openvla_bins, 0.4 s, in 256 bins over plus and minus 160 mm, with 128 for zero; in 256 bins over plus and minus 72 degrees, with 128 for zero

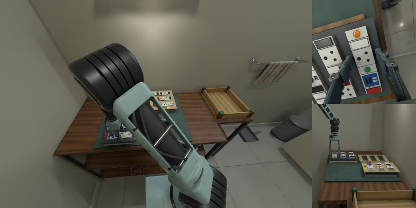R -234 200 696, 0 71 70, 7 70 -71, 57. Base. Camera 710, 0 -71 -70

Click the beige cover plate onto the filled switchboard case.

124 101 133 128 129 127 75 128 128 128
